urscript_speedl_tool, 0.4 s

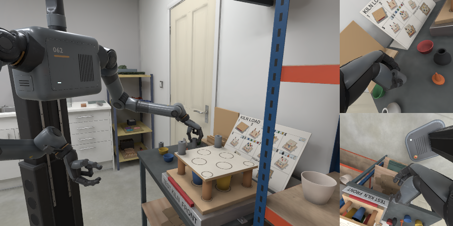R -281 387 685, 98 21 5, -21 98 -3, 38, tips 17 20 123, 26 74 125, 6 74 125, -13 40 66. L 151 421 1147, 1 100 -1, -100 1 9, 23, tips 17 -27 123, 25 -65 124, 6 -68 125, -13 -42 58. Base. Camera 498, 0 21 98, 100 0 0

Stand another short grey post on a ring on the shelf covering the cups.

speedl(in_tool([0.000, 0.000, 0.000, 0.00, 0.00, 0.00]), a=5) # right
rq_move(155) # right
set_thumb([0.000, 0.000, 0.000]) # right
set_index([0.000, 0.000, 0.000]) # right
set_middle([0.000, 0.000, 0.000]) # right
set_ring([0.000, 0.000, 0.000]) # right
speedl(in_tool([0.157, -0.084, -0.149, 0.00, 0.00, 0.00]), a=5) # left
rq_move(234) # left
set_thumb([0.000, 0.000, 0.000]) # left
set_index([0.000, 0.000, 0.000]) # left
set_middle([0.000, 0.000, 0.000]) # left
set_ring([0.000, -0.002, -0.002]) # left
set_base([0.000, 0.000, 0.000])
